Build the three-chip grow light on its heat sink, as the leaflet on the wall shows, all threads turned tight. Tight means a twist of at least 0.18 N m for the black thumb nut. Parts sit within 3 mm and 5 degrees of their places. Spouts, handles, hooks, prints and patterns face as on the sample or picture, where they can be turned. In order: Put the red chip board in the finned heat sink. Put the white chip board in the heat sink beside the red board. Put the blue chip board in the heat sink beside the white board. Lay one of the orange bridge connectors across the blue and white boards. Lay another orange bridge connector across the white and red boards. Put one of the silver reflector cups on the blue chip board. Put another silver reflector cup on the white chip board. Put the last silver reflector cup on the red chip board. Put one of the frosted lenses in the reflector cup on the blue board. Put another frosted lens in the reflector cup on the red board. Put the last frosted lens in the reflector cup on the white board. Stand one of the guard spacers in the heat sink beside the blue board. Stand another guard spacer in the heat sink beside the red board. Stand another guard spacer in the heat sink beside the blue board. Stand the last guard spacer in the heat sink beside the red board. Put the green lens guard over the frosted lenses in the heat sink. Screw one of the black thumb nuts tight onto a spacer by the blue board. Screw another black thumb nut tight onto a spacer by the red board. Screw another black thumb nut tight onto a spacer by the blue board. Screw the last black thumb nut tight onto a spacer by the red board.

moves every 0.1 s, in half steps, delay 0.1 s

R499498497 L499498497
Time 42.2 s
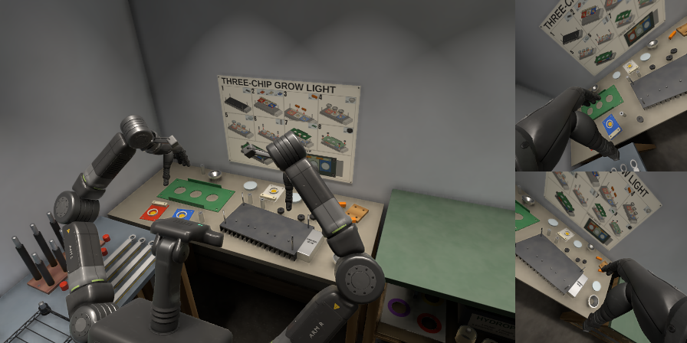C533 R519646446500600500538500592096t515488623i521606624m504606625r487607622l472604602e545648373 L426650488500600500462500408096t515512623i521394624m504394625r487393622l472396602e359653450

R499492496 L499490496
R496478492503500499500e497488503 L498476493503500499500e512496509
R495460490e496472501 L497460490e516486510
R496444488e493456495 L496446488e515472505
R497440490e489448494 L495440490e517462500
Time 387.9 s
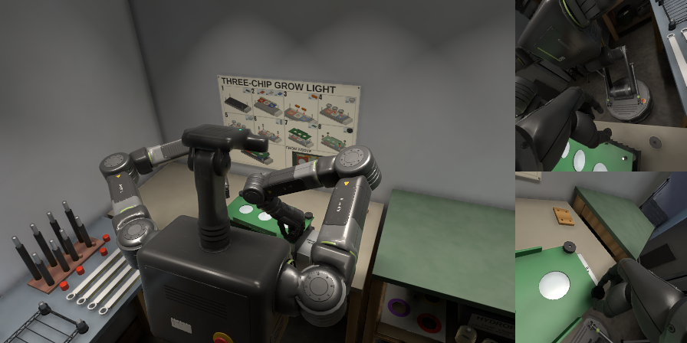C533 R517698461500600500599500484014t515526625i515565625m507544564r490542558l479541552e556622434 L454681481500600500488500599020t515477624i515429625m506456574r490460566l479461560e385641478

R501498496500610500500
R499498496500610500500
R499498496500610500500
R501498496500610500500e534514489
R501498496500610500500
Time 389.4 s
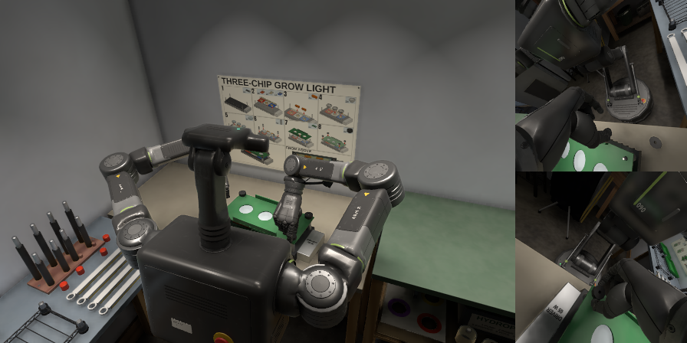C533 R517699461500600500469500405017t515524624i515568626m507544564r490542558l479541552e569630430 L454681481500600500488500599020t515477624i515429625m506456574r490460566l479461560e385641478

R501498496501390498500i500502500m500499503r500500502l500499502e445490527
R503498497501390498500t501500500m500500506r500500504l500500503
R501498498500388500500m500500506l500499503e458468510
R501498498500390500500m499500506r500500503e466454500
R501496498500390500500t500501500m499500502l500500502
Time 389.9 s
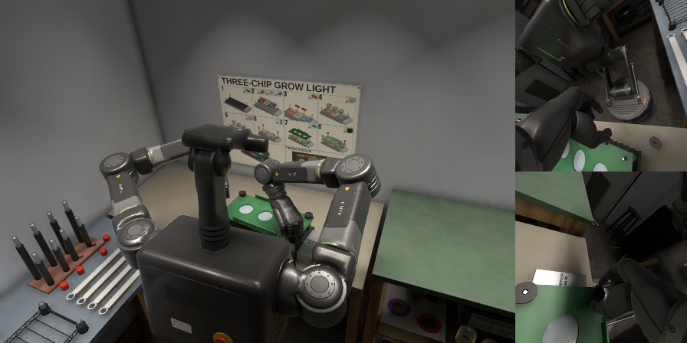C533 R517699461500600500559500419020t515522624i515570626m507544570r490542561l478540555e557628435 L454681481500600500488500599020t515477624i515429625m506456574r490460566l479461560e385641478

R503498499500390500500m500500502r500500502l500500502
R503498499500390500500m500500502r500500502e512474485
R503498499502390501500l500500502
R501498498500392500500r500499501
R501498498500392500500r500499501
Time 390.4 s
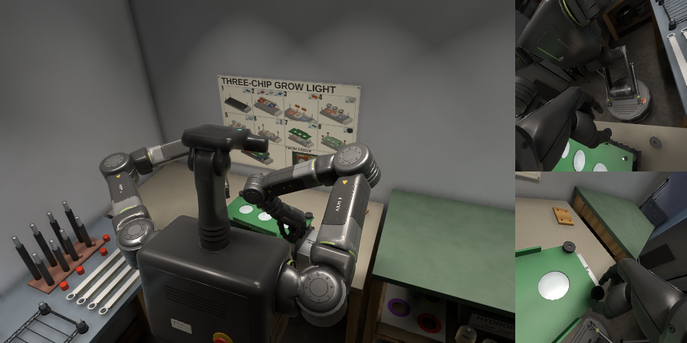C533 R517699461500600500600500502019t515523624i515571626m506543574r490542564l478540558e557619433 L454681481500600500488500599020t515477624i515429625m506456574r490460566l479461560e385641478

R501498498500390500500l501499501
R501498498502390501500r500499501
R500498500502390501500
R498498499500390500500r500499501
R499498497500390500500
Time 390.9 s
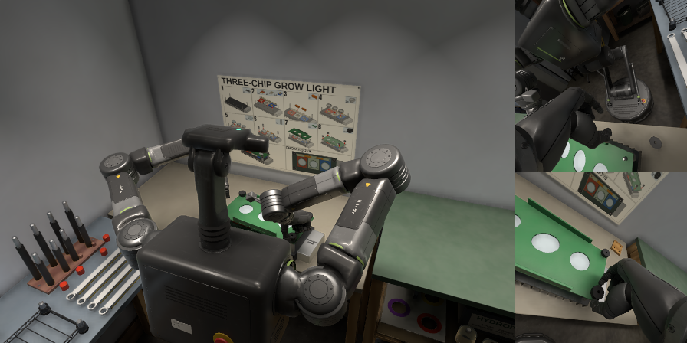C533 R517699461500600500557500582019t515523624i515571626m506543574r490541565l479539559e572617422 L454681481500600500488500599020t515477624i515429625m506456574r490460566l479461560e385641478

R501498498501392503500
R503498499501392503500e567508420
R501498498500402500500t500505500i500494500
R500496500502420501500e512474462
R500498500499436502500t500505500i500494500
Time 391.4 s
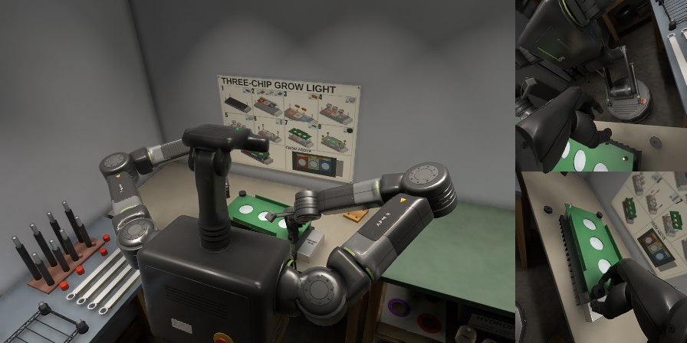C533 R517699461501600500468501595018t515524624i515570626m506543574r490540566l479539559e589618405 L454680481500600500488500599020t515477624i515429625m506456574r490460566l479461560e385641478

R500498500499444502500t499500500i500497499
R500496500501460503500t500504499i501493498m500500499r500500499
R501496498502480501500t500507498i501491498m500500497r500500497l500500497e496492499
Rt500508498l501500497
R501498498m500500497r500500497
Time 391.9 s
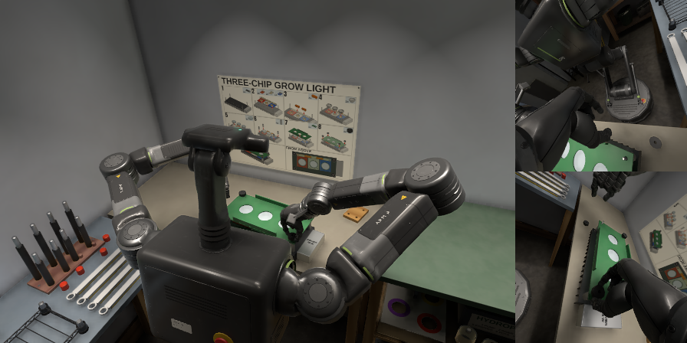C533 R516699461500600500433500575013t516527624i515566625m506543573r490540565l479539559e588613401 L454681481500600500488500599020t515477624i515429625m506456574r490460566l479461560e385641478

Rm500500497r500500497l501501498
R501498498500506500500m500500497l500500498
R501498498500526500500m500500497r500500497l500500498e510522502
R501498498500546500500m500500497l500500498e522548504
R501498498500558500500e521562512
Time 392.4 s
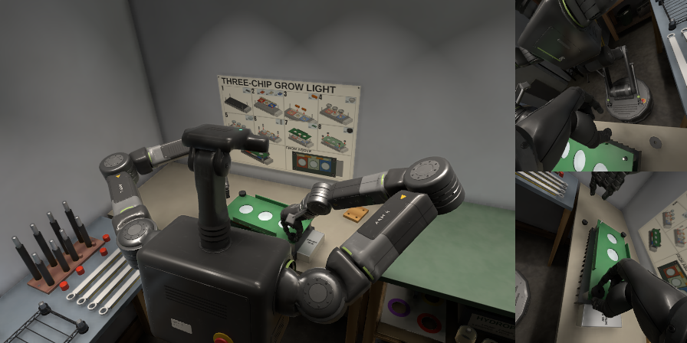C533 R516699461500600500438500578013t515527624i515566626m506543568r491540560l479539555e589614402 L454681481500600500488500599020t515477624i515429625m506456574r490460566l479461560e385641478

R503498499500570500500m500501498r499501498l500501498
R503498499500586500500
R503498499500602500500
R503498499501608498500m500500499r500502499l500501499e430490581
R503498499501612498500
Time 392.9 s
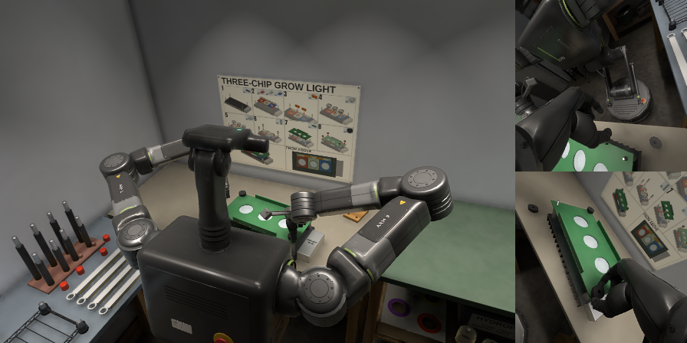C533 R516699461499600500498500600013t516527624i515566626m506544565r490541558l478540552e587623410 L454681481500600500488500599020t515477624i515429625m506456574r490460566l479461560e385641478

R503498499501612498500
R503498497500610500500e417500570
R503498497498610499500
R503498497498612499500
R503498497498612499500e435502538
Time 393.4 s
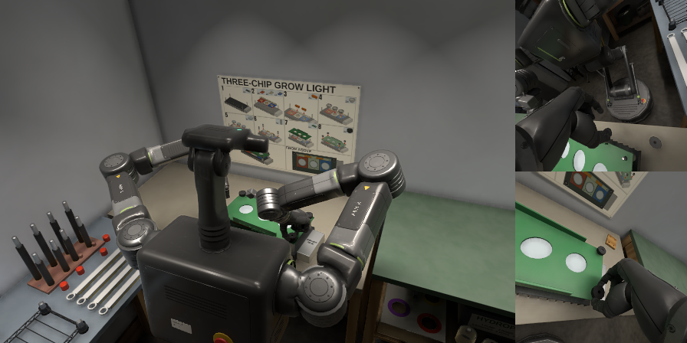C533 R517699461499600500580501559014t515526624i515565626m506544564r490542557l478541552e568622428 L454681481500600500488500599020t515477624i515429625m506456574r490460566l479461560e385641478

R504498495501612498500e445494527
R502498494501610498500e448484519
R502498494500610500500e463492514
R501498496500610500500
R501498496500610500500
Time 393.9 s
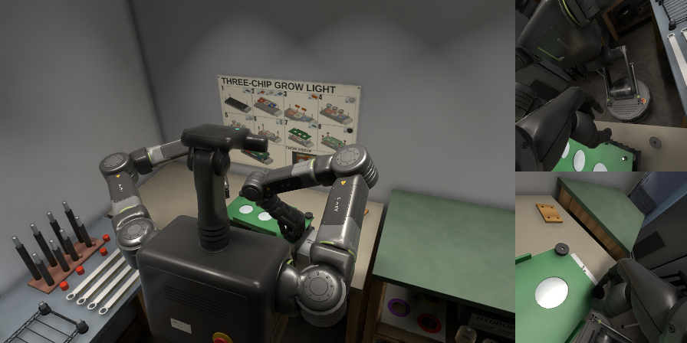C533 R517699461500600500595500469014t515526624i515565626m506544564r490542557l478541552e554621434 L454681481500600500488500599020t515477624i515429625m506456574r490460566l479461560e385641478

R501498496499610502500e514524503
R501498496499610502500
R501498496500610500500
R501498496500610500500
R501498498500612500500
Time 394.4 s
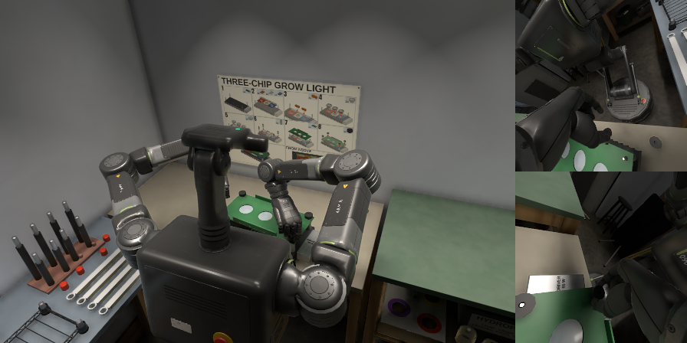C533 R517699461500600500530500405014t514526624i515565626m506544564r490542557l478541552e558626434 L454681481500600500488500599020t515477624i515429625m506456574r490460566l479461560e385641478

R501498498500610500500
R501498498500610500500t503509498i501494498
R501498498502592501500t501505499i500497499
R501498496502554501500t500499500i500499500
R499498496502500501500i500499500
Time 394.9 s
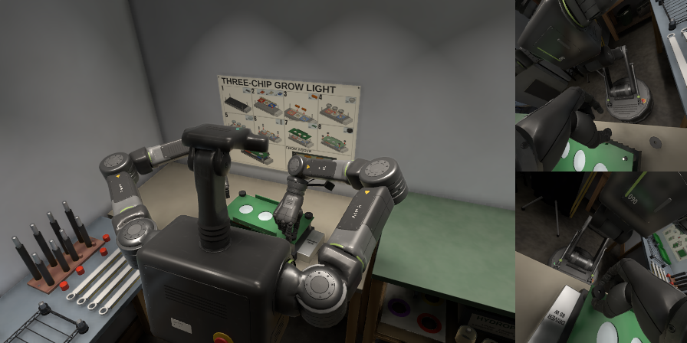C533 R517699461500600499442500419014t514527624i515566626m506544564r490542557l478541552e573627426 L454681481500600500488500599020t515477624i515429625m506456574r490460566l479461560e385641478

R499498496502444501500t500498500i500501500
R501498498500406500500t500497500i500502500
R501498498500390500500t500497500i500503500
R501498498500388500500t500497500i500503500m500500501e436496536
R501498496500388500500t501500500m500499505r500500502l501498502
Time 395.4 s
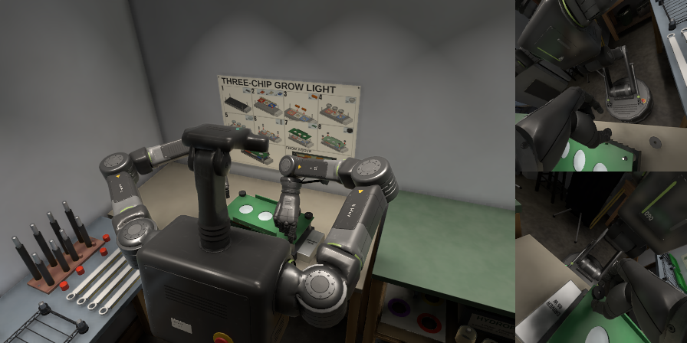C533 R517699461500600500483500402019t514523624i515568626m506544564r490542557l478541552e566629431 L454681481500600500488500599020t515477624i515429625m506456574r490460566l479461560e385641478

R503498497500388500500m500500506r500498506l501497503
R503498499500388500500m500500506l500499505
R503498499502388501500m500500502r500500504l500500504e473478505
R501498498502390501500m500500502r500500502
R501496498501390498500m500500502r500500502l500500502
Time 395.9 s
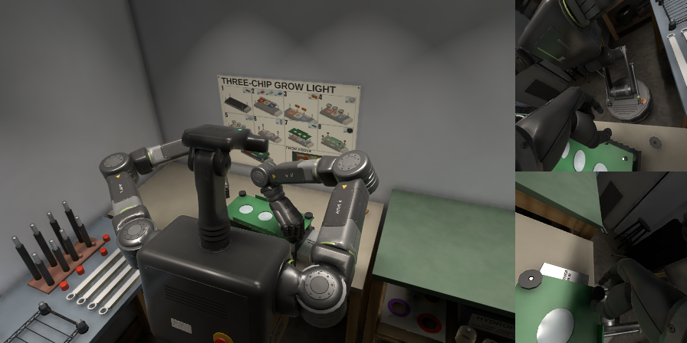C533 R517699461499600500571500430019t515523624i515571626m507544571r490541563l478539556e556626435 L454681481500600500488500599020t515477624i515429625m506456574r490460566l479461560e385641478

R501498498500390500500r500500502
R501498498500390500500m500500502r500500502l500500502
R501498498500390500500l501500501e530472475
R500498500500392500500
R500498500502392501500
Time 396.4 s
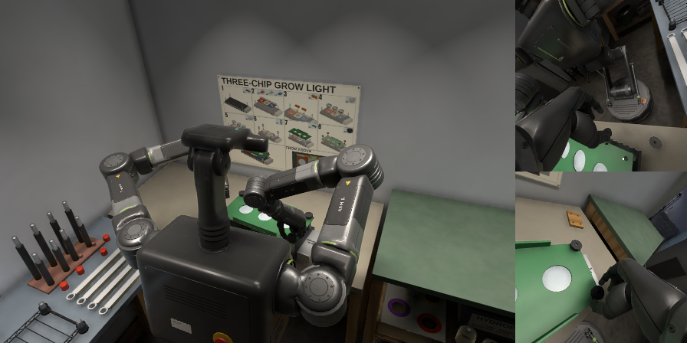C533 R517699461500600500598500518019t515523624i515571626m507543573r490541566l478539559e559619432 L454681481500600500488500599020t515477624i515429625m506456574r490460566l479461560e385641478

R501498498502390501500
R501498496500388500500e577488441
R501496498500390500500
R501496498502390501500
R501498498502390501500e583514419
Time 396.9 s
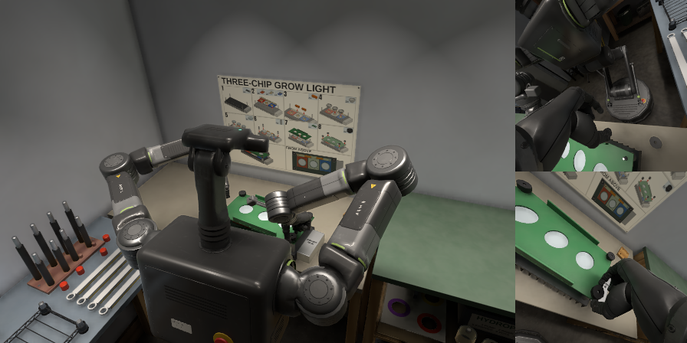C533 R517699461500600499543501590019t515523624i515571626m507543574r490541566l479539559e575616419 L454681481500600500488500599020t515477624i515429625m506456574r490460566l479461560e385641478

R501500498500388500500
R501498498499400502500t500505500i500493499m500500501
R500498500501420503500e522484457
R502496501501438503500i500496500
R501498498500444500500t500501500i501500500e484460490
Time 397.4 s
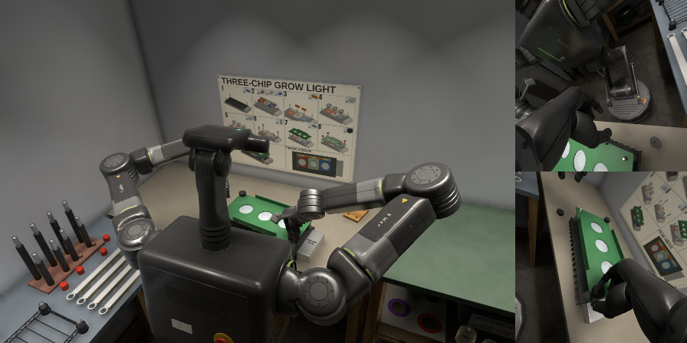C533 R517699461500600500459500591015t515526624i515568626m507543574r490541566l479539559e589617403 L454681481500600500488500599020t515477624i515429625m506456574r490460566l479461560e385641478

R500498500499454502500t500503499i501494499m500500499
Rt500506499i501490498m500500497r500500497l500500498
R500496500502492501500i501491498
Rt500508498m500500497r500500497l501500497
Rm500500497r500500497
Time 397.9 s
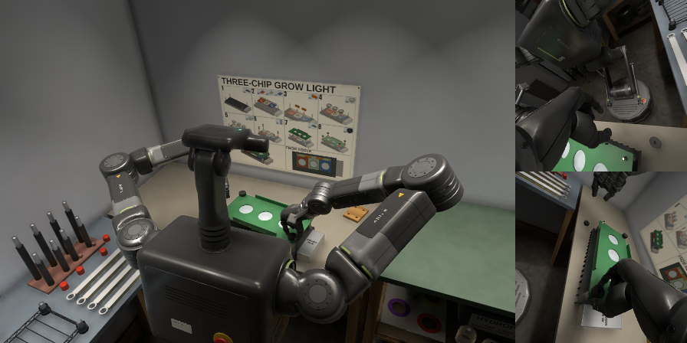C533 R516699461500600500433500574014t515526624i515566626m507543572r490541564l479539558e587611402 L454681481500600500488500599020t515477624i515429625m506456574r490460566l479461560e385641478

R501498498500502500500m500500497r500500497l500500498
R499498496498520499500m500500497r500500497l500500498e506512502
R499498496498540499500e521536501
R501498498500552500500i501492498m500500497r500501498l500501498e523558508
R503498499502560501500
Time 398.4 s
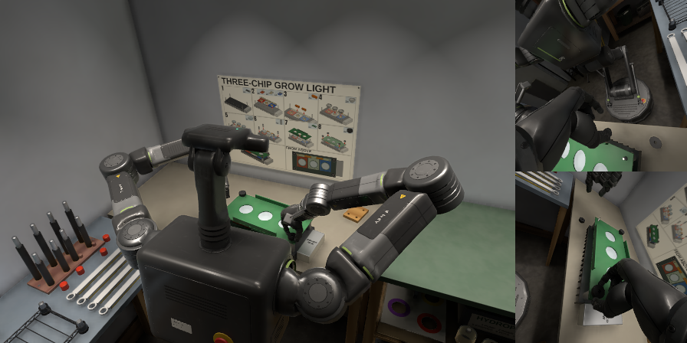C533 R516699461500600499443501582013t514527624i515567626m507543568r490540560l479539554e589614402 L454681481500600500488500599020t515477624i515429625m506456574r490460566l479461560e385641478

R503498499502576501500
R501498498501594498500t502507499m500501499r499501498l500501499
R500498500500606500500
R502498501500610500500
R503498499500612500500e415488580
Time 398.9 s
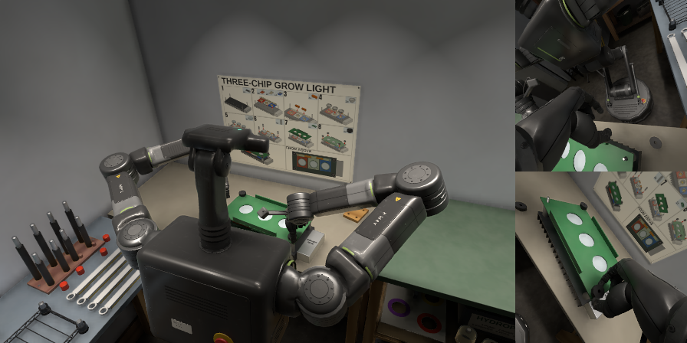C533 R517699461500600500508500600014t514527624i515566625m507544565r490542557l478541552e585621412 L454681481500600500488500599020t515477624i515429625m506456574r490460566l479461560e385641478

R503498497499612497500
R503498497499612497500
R503498497499612497500
R503498497498610499500i500495499
R503498497498610499500e439498533
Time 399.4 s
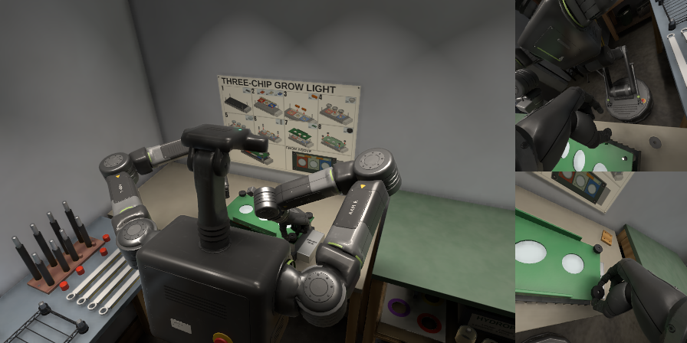C533 R517699461499600500586500551014t514526625i515565625m507544565r490542557l478541552e566622429 L454681481500600500488500599020t515477624i515429625m506456574r490460566l479461560e385641478

R503498497498612499500e447490523
R503496497500612500500
R503498497500612500500
R504498495500612500500t503509498
R501498496497612501500
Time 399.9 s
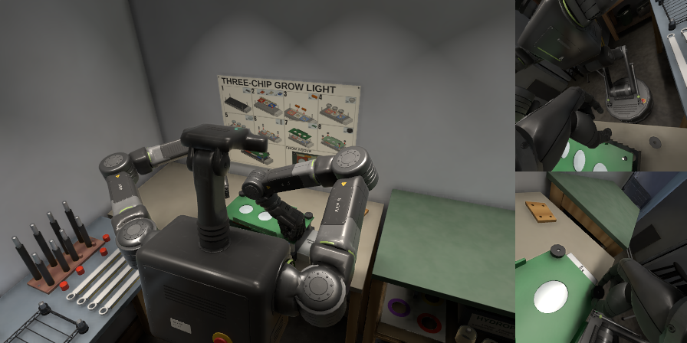C533 R517699461500600501592500461015t514526625i515566625m507544565r490542557l478541552e555624435 L454681481500600500488500599020t515477624i515429625m506456574r490460566l479461560e385641478

R501498496497614501500e513518500
R501498496499614502500
R501498496500612500500
R503498497499612502500
R503498497499612502500
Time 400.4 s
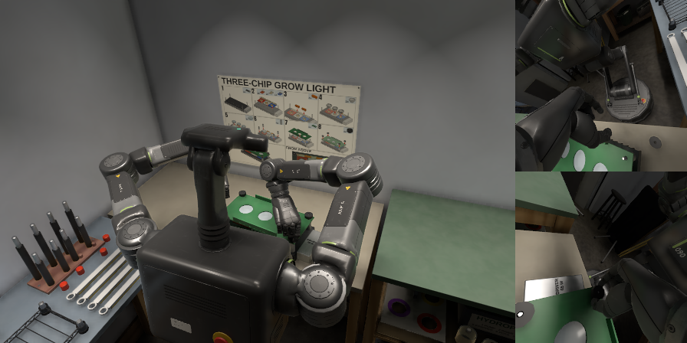C533 R516699460501600500521500402015t515526624i515566625m507544565r490542557l478541552e560628434 L454681481500600500488500599020t515477624i515429625m506456574r490460566l479461560e385641478

R501498496501614503500
R501498496501608503500t503507499i501496499
R501496498499576502500t501503500i500498500
R501498498499532502500t500499500i500501500
R501498498501474503500i500501500
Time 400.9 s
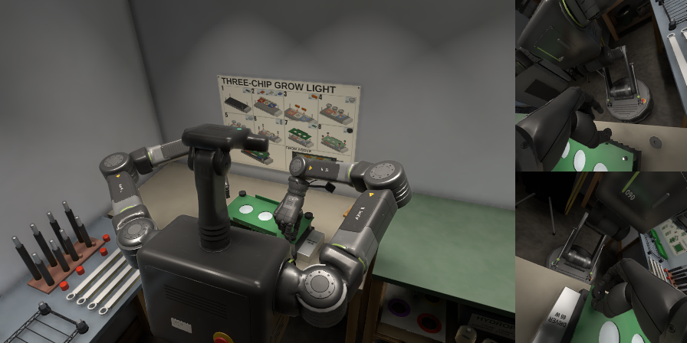C533 R517699460501600500439500420015t514526625i515566626m507544565r490542557l478541552e574629426 L454681481500600500488500599020t515477624i515429625m506456574r490460566l479461560e385641478

R503498499501426503500t501498500i500502500
R500498500501396503500t501498500i500503500
R500498500500390500500t500498500
R501498498500390500500i500502500m500500502r500499502l500499501
R503498499500390500500t500500499m500499505r500499504l501498503
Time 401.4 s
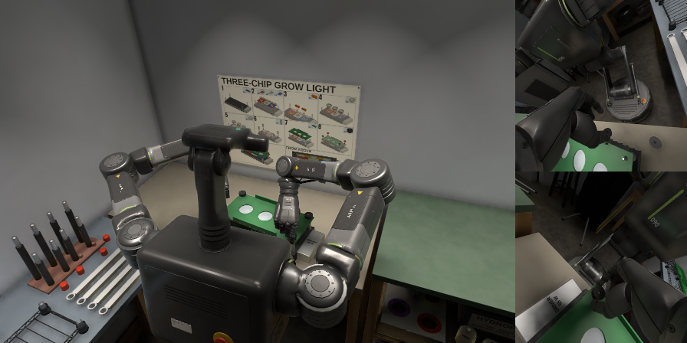C533 R517699460500600500493500400019t515523625i515569626m507544565r490542557l478541552e565631432 L454681481500600500488500599020t515477624i515429625m506456574r490460566l479461560e385641478

R503498497500390500500t500501500m499500506l501498503e458480515
R501498498502388501500m499500506l501498503e461462507
R501498498502388501500m500499503r500500502l501499503e468452499
R501498498500390500500m500500502r500500502l500500502
R503498499501392498500m500500502r500500502l500500502
